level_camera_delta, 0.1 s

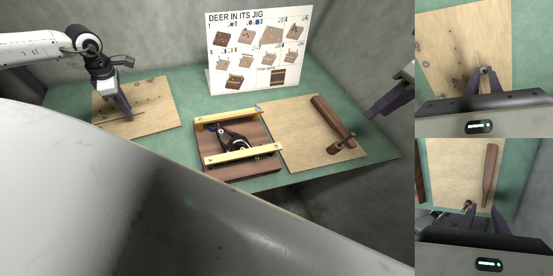R 506 379 314, 0 100 0, 98 0 22, 44. L -303 483 411, 0 100 0, 31 0 -95, 23. Base. Head 25 59. Camera 542, 0 86 51, 100 0 0

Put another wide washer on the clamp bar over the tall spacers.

R500501500 L553481484500502500477 B500500500
